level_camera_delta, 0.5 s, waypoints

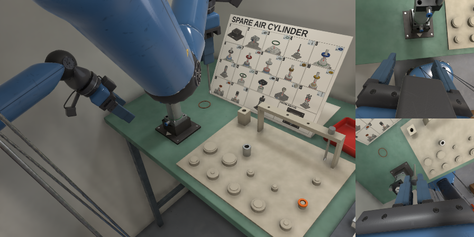R 24 352 698, 0 100 0, 37 0 -93, 15. L -237 476 679, 45 86 22, 45 0 -89, 80. Base. Camera 1431, -10 61 78, 99 15 0

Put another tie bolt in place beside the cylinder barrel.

R436500532500422501494 L500500500 B500500500
